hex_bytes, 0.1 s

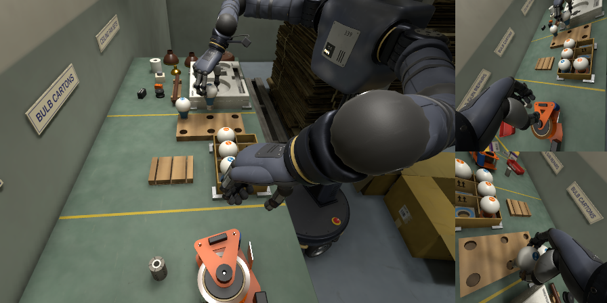R -51 433 801, 0 100 0, -64 0 -77, 49, tips 15 12 124, 24 76 125, 6 76 125, -10 41 63, -21 39 57. L 62 321 246, 0 100 0, 77 0 -63, 27, tips 15 -26 124, 21 -68 125, 4 -68 125, -13 -68 122, -27 -71 109. Camera 574, 2 67 74, 100 -4 0

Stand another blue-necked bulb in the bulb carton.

85182E6F5800800800A73800800800800800800800800800800800800800800800800800800800800800BA2800800800800800800800800800800800800800800800
